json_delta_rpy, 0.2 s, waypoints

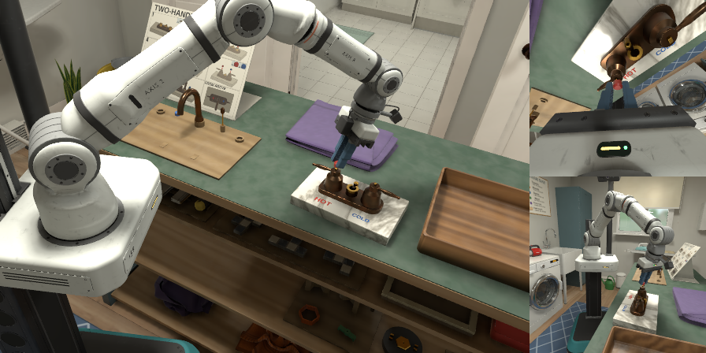R 589 276 127, -28 -13 -95, 42 -91 0, 17. Base. Camera 461 -622 753, -5 79 -61, 99 10 6

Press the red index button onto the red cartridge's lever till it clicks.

{"arm": {"position": {"x": -0.3, "y": -0.2, "z": -1.4}, "grip": 0.00}, "base": {"forward": 0.2, "left": 0.0, "turn_left": 0.0}}
